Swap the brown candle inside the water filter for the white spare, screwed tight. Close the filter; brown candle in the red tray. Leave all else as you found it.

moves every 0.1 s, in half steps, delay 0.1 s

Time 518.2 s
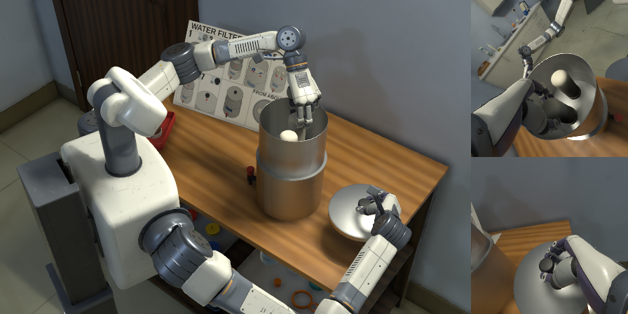C544 R581814527454564561580500560027t514525625i523567625m506566625r490543556l478541551e532806423 L538777576500600500470500595043t516483625i524425625m506425625r490460560l479461554e457753610

hold
Lt499491499i499504499m500504499l500500499
L500498500500496500500t500498500i500501500m500501500r500501501l500501501
L500498500500478500500t501502500i500498500m500498500
L500500500503444499500t501504500i500496500m500496500
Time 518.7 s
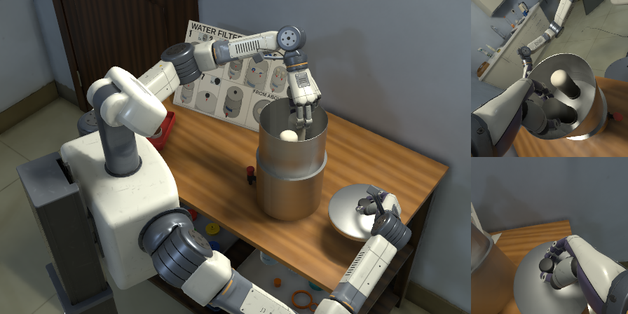C544 R581813527454564561580500560027t514525625i523567625m506566625r490543556l478541551e532806423 L538777576500600500470500595044t515483625i524425625m506425625r490460558l479460553e457753610

L500500500503412499500t501505500i500494500m500494500r500500501l500500501e436488536
L497500501501392498500t500504500r500500502l500500502
L497498501498386499500t499502500m500498500r500499505
L498498499498390499500t499500500l500499504
L501498498499402497500l500500503e476462507
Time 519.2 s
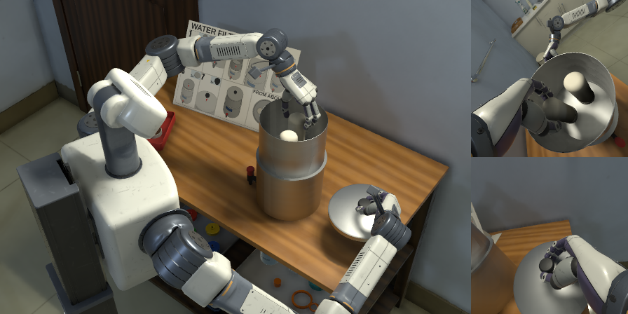C544 R581813527454564561580500560027t514525625i523567625m506566625r490543556l478541551e532806423 L537777576499600501417499556055t516489625i524419626m506419625r491460561l478461555e445750617

L501500498499438497500r500500502l500499503
L501498498498472499500r499500502l500500502
hold
L500500500
hold
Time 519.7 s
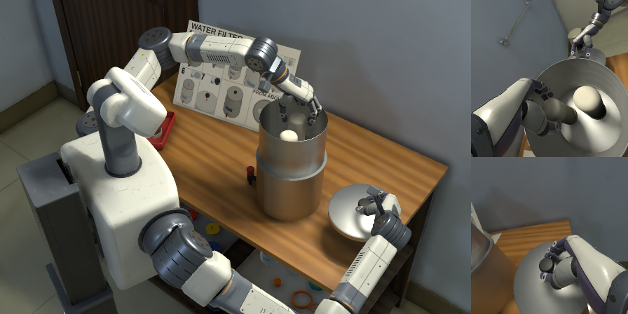C544 R581814527454564561580500560027t514525625i523567625m506566625r490543556l478541551e532806423 L538777576500600500401500514055t515488625i524418626m506419625r490460565l478460559e442745618

Ll501501500
L500500500500502500500t500489500i499511500m500511500
Lt500488500i499512500m500512500
L500500500500508500500t500489500i500512500m500511500
L500500500500514500500t500497499i500499499m500500499
L497502501500532500500t500491498i499501499m500502498r500500498l500499498
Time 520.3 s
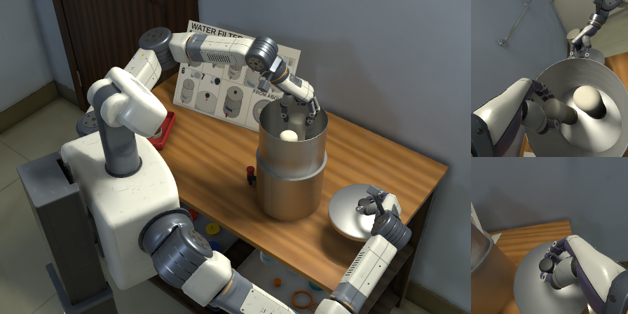C544 R581814527454564561580500560027t514525625i523567625m506566625r490543556l478541551e532806423 L538777576500600500402500517043t515484625i524426626m506426627r490460566l479461559e442745618

L497502501500562500500t501485497i499503498m500504497r500500497l501500497
L500500500500592500500i499506499m500506498
L502500501500610500500t500486498i499509499m500509498r500500497l501499497
L501500498500612500500r500500497l501499497e558520472
L501500498500604500500t499486498
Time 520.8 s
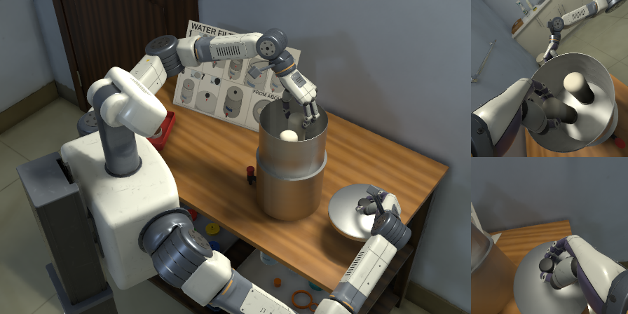C544 R581814527454564561580500560027t514525625i523567625m506566625r490543556l478541551e532806423 L537777576500600500429500571043t516482624i523425625m506425625r490460562l479460556e446751617

L500500500500586500500r500499497l500500498
L500500500500552500500
Li500507499m500507498r500499497l500500498
hold
hold
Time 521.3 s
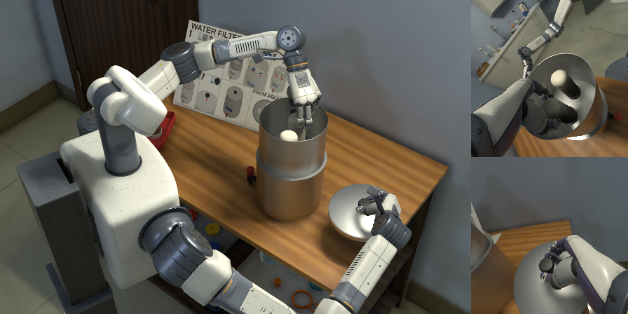C544 R581814527454564561580500560027t514525625i523567625m506566625r490543556l478541551e532805423 L538777576500600500470500596042t516483625i524425625m506426625r490459558l479460553e457752610

L500500500500496500500t499489498i499505499m500505499l500499499
L500500500500486500500t500497500i500501500m500501500l500500501
L500500500500456500500t500501500i500499500m500499500r500500501l500500501
Ri499488497m500492497 L500500500500422500500t501503500i500496500m500497500e443490534
L499500502500398500500t501505500i500494500m500494500
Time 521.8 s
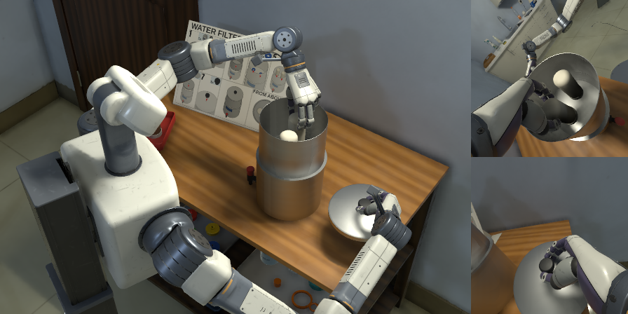C544 R581814527454564561580500560027t514525625i523567625m506566625r490543556l478541551e532805423 L538777576500600500454500589045t515485625i524424626m506424626r490459558l478460553e455753612

L497500501500388500500t500505500i499494500m500494500r500501503l501501502
L498498499501388498500t499502500i500497500m500496500r500502503l501502503
L499498497499394497500r500500506l500501505
L501498498499426497500r500500504l500500504e486468503
L501498498498462499500r500499503
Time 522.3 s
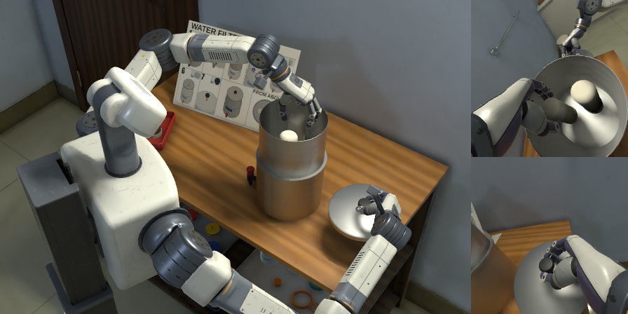C544 R581813527454564561580500560026t514525624i524568625m506566625r490543556l478541551e532806423 L537777576500600500403500523055t515489625i524419626m506418625r490460563l479461557e442747618

Lt500499500r500500502l501500502
Ll500500501
Ll500500501
L500500500500502500500t500491500i500510500m500510500
L500500500500504500500t500488500i500512500m500512500
L500500500500506500500t500489500i500512500m500512500
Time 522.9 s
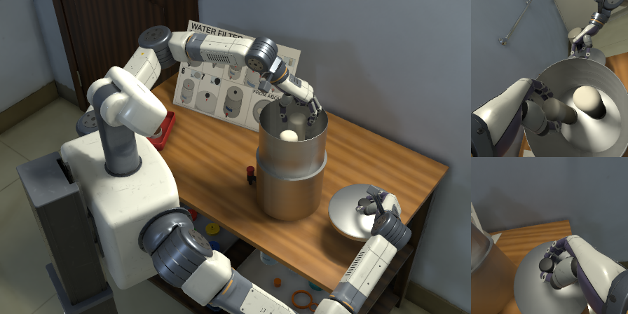C544 R581814527454564561580500560026t514525624i524568625m506566625r490543556l478541551e532806423 L538777576500600500401500514051t515486625i524420626m506420626r490460566l479461559e442744618

L499500502500512500500t500499499i499501499m500501499
L499502502500530500500t500493498i499503499m500503498r500500499l500500499
L499502502500560500500t500486497i499505498m500505497r500500497l501500497
L499500502500588500500t500484498i499507499m500507498
Rt505523493 L500500500500606500500i499508499m500508498r500500497
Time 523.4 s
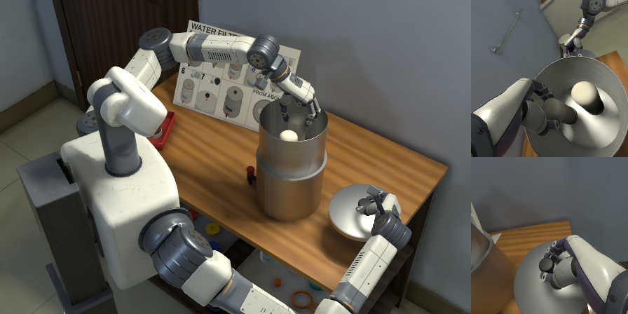C544 R581814527454564561580500560026t514525624i524568625m506566625r490543556l478541551e532806423 L538777576500600500406500534043t516483624i524425625m506425625r490460565l479461558e442747618

L500500500500614500500t499486498i499509499r500500497l501499497
L500500500500606500500e571512464
L500500500500590500500r500500497
L500500500500556500500r500500497l500500498
hold
